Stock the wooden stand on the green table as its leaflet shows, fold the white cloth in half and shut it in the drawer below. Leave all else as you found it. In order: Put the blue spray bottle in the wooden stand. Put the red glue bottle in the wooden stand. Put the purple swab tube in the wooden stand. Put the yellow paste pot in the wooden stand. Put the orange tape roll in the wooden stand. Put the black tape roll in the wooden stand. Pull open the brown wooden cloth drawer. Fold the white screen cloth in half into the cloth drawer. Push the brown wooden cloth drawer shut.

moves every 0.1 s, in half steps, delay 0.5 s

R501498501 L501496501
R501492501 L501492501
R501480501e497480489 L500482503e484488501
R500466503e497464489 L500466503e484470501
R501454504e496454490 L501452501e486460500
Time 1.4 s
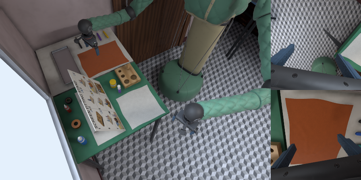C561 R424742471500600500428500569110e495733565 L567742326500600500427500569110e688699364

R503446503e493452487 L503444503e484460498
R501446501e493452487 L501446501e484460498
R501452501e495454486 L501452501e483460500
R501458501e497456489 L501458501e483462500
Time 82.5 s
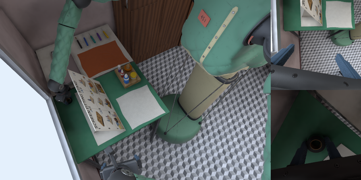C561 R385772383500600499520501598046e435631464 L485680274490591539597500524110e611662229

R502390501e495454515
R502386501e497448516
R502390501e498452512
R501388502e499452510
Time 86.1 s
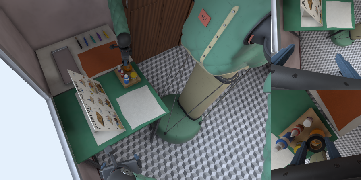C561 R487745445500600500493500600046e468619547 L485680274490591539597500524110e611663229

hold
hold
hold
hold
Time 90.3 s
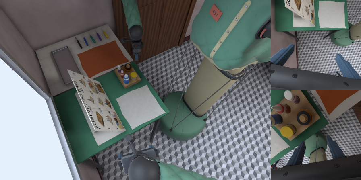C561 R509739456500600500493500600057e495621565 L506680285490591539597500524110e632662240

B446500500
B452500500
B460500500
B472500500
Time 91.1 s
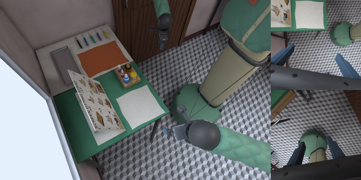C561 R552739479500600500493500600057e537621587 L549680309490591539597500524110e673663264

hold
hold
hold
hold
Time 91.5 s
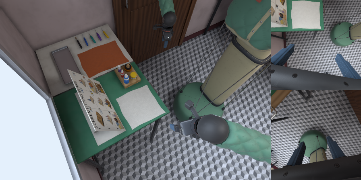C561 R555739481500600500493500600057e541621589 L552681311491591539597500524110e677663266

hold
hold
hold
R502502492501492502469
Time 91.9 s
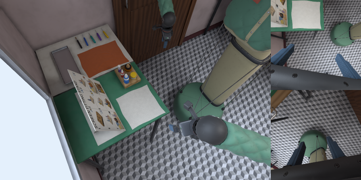C561 R556739481500600500493500600057e542621590 L552680311490591539597500524110e678662266

R502506486503484505500
R500512479504478507500
R498516472505470510500
R497518468507466512500
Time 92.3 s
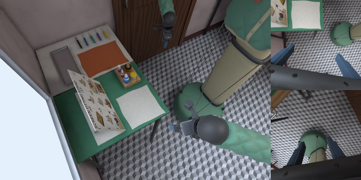C561 R555739481500600500493500600057e541621590 L552680311491591539597500524110e677663266

R498518466507466512500
R498518466505466512500e456522437
R498518470505468512500e459518436
R499518468507466512500e462522439
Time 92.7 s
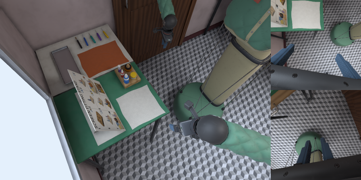C561 R555742477495600502476496597026e535625583 L552680311490591539597500524110e678663266

R497518468507466512500e474532448
R497520468505466510500e483538458
R497520468505466510500e480532454
R497518468505468512500
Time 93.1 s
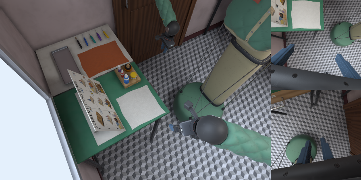C561 R554747470485599504453489588026e527630571 L552680311491591539597500524110e677663266

R498518466507466512500
R498518466507466512500
R497518468505466512500e486524456
R497518468505466512500e495532467
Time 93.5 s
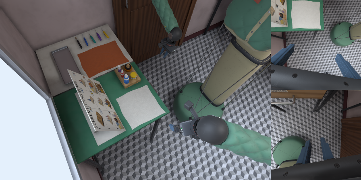C561 R553751462476597504433481572026e522637561 L552680311490591539597500524110e678663266

R497518468505466512500e492528462
R498518466505466512500e486520454
R498518466507468511500e492526462
R498518466507466511500e500530473
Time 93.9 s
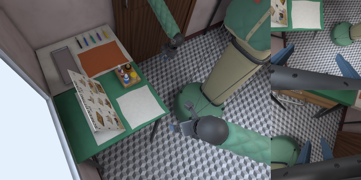C561 R551756455466594501419471551026e518642550 L552681311491591539597500524110e678663266

R497518468505466512500
R498518466505466512500
R499518468505466512500e495518467
R496518470505466512500e503524482
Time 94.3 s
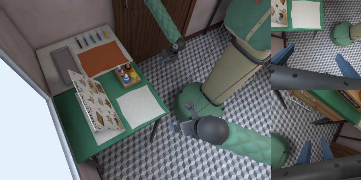C561 R551760447459591496412462527026e517648543 L552680311490591539597500524110e678662266

R497516474505466512500e501518484
R497514476505466510500e502516486
R497516476505466510500e506518493
R496514480505466512500e502510488
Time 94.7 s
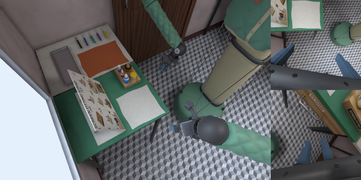C561 R550765439453588488412453502026e516653536 L552680311490591539597500524110e678662266

R494516479505468512500
R487534467504476507500
R480552456503486505500
R468568455501492502500e495528438
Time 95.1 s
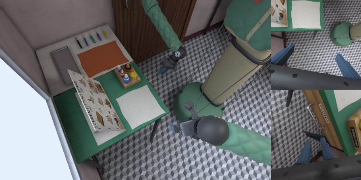C561 R549769433451585480418447477026e518657535 L552680311490591539597500524110e678663266

R460572461e498526443
R462564472e502524457
R472550483e505522468
R480536490e505518476
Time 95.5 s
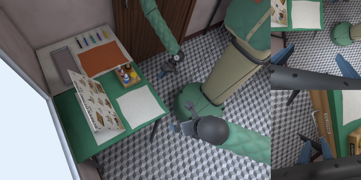C561 R545777426450582473428443461026e517661527 L552680311490591539597500524110e678662266

R483526493e502512480
R490512497
hold
hold
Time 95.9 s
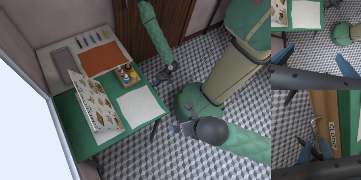C561 R537792419450582473428443460026e517666518 L552681310490591539597500524110e678662266

R501498502
hold
hold
R501498504
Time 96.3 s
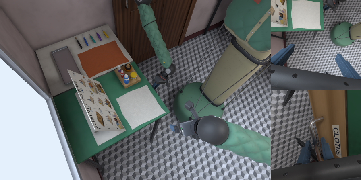C561 R535796417450582472428443460026e518667516 L552680310490591539597500524110e678662266

hold
R501500504
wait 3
R499496502500500500474
hold
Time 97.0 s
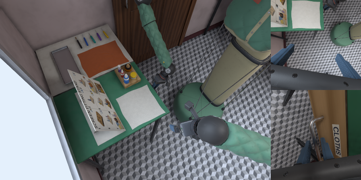C561 R535796418450582472428443460026e518668517 L552680310490591539597500524110e678663266

R502498501
hold
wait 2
R509500505
R519500512
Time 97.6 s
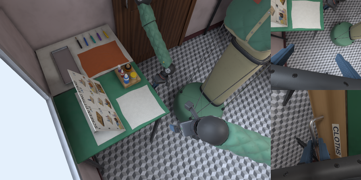C561 R535796418450582473428443460010e518667517 L552680310490591539597500524110e678662266

R537500522
R552500530e510514507
R566500536e523528528
R573500541e534540546
R582500547e532534541
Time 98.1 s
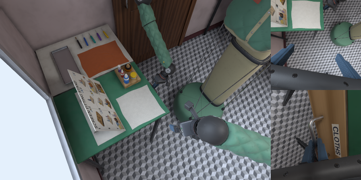C561 R536796419450582473428443460010e518668517 L552681310490591539597500524110e678663266

R582500547e524526524
R584500548e523524520
R582500547e523524520
R580500547e522522517
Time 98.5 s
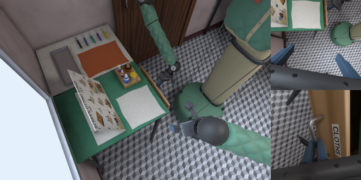C561 R549796426449582473429443460010e523674525 L552681310490591539597500524110e678663266

R584500548e527526521
R579500544e544534542
R568500539e541532544
R555500533e526520524
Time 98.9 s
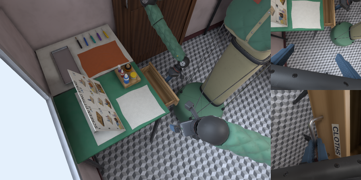C561 R566796435449582472429442460010e529679530 L552680310490591539597500524110e678662266

R541500525e514510510
R525500516
hold
R503500505
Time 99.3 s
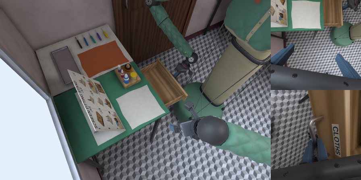C561 R582796444450582472429443460010e537686538 L552680311490591539597500524110e678663266

hold
hold
R501500504500500500518 L500504508498500499460
L494512513498498499460
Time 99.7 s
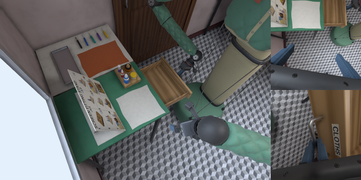C561 R588796447450582472429443460010e540688540 L552681310490591539597500524110e677663266

L489520517496498499460
R502496501 L485526521494498498500
R509482505 L482534524494496498460
R519466512 L481542528492496498464
R530444517e495486515 L481544530492496498500
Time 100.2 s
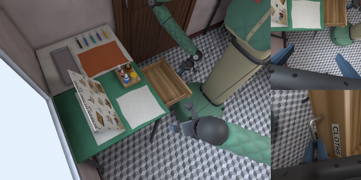C561 R589796448450582473429443460026e540688540 L552682311491592539597500524110e677663266

R534424519501500498500e492480519 L480544532492496498500
R515416506505500491500e478464517 L479544529492496498500
R489416488509500484500e462448508 L479546529492496498500
R464418473513500479500e450434500 L477546527492496498500
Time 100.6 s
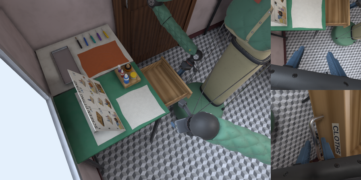C561 R590793448450582473428443460028e540688542 L548689315491593535596499526040e672667269

R452424465514500475500e446428492 L479546529492496498500
R445432461513500477500e448428486 L479546527492494498500
R436436456513500479500e449428483 L481546530492494498500
R429448452510502480500e452432477 L481544530492496500500
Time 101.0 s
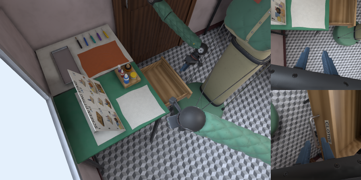C561 R594777450454585474426447459028e536681545 L544699322492595530596499529034e666672273

R425462451510502482500e458440473 L481544530492496500500
R419476449508500488500e465450471 L481544528492496498500
R414486445505500491500e468458468 L481546530492496498500
R413496447505502491500e473468465 L481546528492496498500
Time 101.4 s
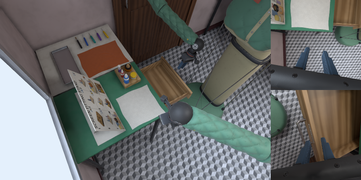C561 R583761442470594483418465454028e525665543 L538711328494597524594498533034e660676277

R412498447504502493500e473470463 L479544527492496498500
R410498446504502493500e477474460 L479544527492496498500
R412500447504502493500e477476458 L481546530492496498500
R415498448502500494500e480480454 L481544528492496498500
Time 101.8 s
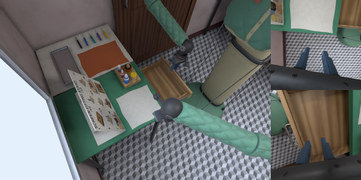C561 R565755431481598490415478453028e517655538 L533721334495598518593499536034e654681282

R415498450502500494500e483484453 L481544528492496498500
R413498447504502493500e482486449 L481544528492496498500
R413498447504502493500 L481544528492496500500
R412498447504500493500 L479544527492496500500
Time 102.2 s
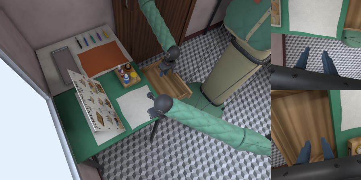C561 R545755419487599493413485454028e513649530 L528732340496599512592499539034e647685288

R417500450504500495500 L482540524494496498500
R416498446504502495500e490500435 L485536523494496498500
R424498452504502495500e492500437 L489530517494496498500
R441496461501500496500e495504446 L491520516496498499500
